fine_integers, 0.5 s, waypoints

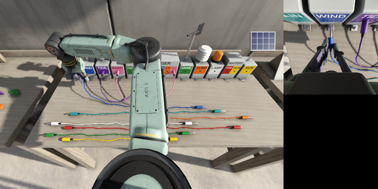R 757 324 70, 24 -1 -97, 0 -100 1, 14. Base. Head 0 50. Camera 233 0 563, 64 0 -77, 0 -100 0
75715,32416,6963,31119,31,3858,1362,0,0,0,-16,8796

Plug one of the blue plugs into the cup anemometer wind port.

76614,32374,7138,31224,30,3748,0,2,3,1,-14,8795
